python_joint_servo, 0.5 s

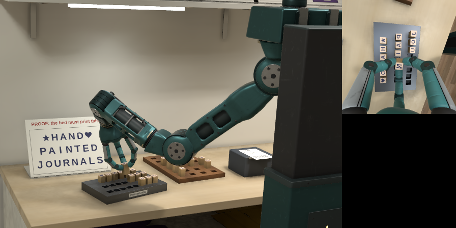R joints -47 41 79 -48 -104 -146, 478 266 89, -3 -35 -93, -98 21 -5, 18, tips 0 -16 152, 16 9 152, -15 8 152. Torso joints 623. Base. Camera -1148 892 649, 88 -42 -22, -42 -90 5
arm.servo_j([-0.825, 0.712, 1.379, -0.842, -1.816, -2.557])
arm.gripper.move(0.018)
arm.move_thumb(0.000, -0.016, 0.152)
arm.move_index(0.016, 0.009, 0.152)
arm.move_middle(-0.015, 0.008, 0.152)
torso.move(0.623)
base.move(0.000, 0.000, 0.000)

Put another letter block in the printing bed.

arm.servo_j([-0.824, 0.686, 1.414, -0.823, -1.790, -2.571])
arm.gripper.move(0.003)
arm.move_thumb(0.000, -0.012, 0.150)
arm.move_index(0.009, 0.005, 0.149)
arm.move_middle(-0.010, 0.007, 0.150)
